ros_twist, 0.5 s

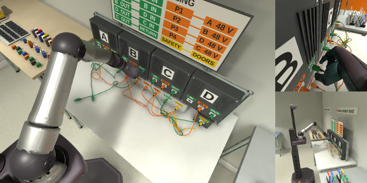R 712 80 985, 55 1 -84, 4 -100 2, 17, tips 15 25 124, 15 70 125, 6 44 68, -10 41 60, -21 39 55. Base. Camera 152 -298 1760, 47 32 -83, 59 -80 3

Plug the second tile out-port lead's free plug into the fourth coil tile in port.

twist: {linear: {x: -0.115, y: 0.032, z: 0.028}, angular: {x: 0.00, y: 0.00, z: 0.20}}
gripper: {position: 0.016}
thumb: {thumb_x: 0.000, thumb_y: 0.000, thumb_z: 0.000}
index: {index_x: 0.000, index_y: -0.002, index_z: 0.000}
middle: {middle_x: 0.000, middle_y: 0.000, middle_z: 0.007}
ring: {ring_x: 0.000, ring_y: 0.001, ring_z: 0.010}
little: {little_x: -0.001, little_y: 0.000, little_z: 0.002}
cmd_vel: {linear: {x: -0.001, y: 0.000}, angular: {z: -0.001}}
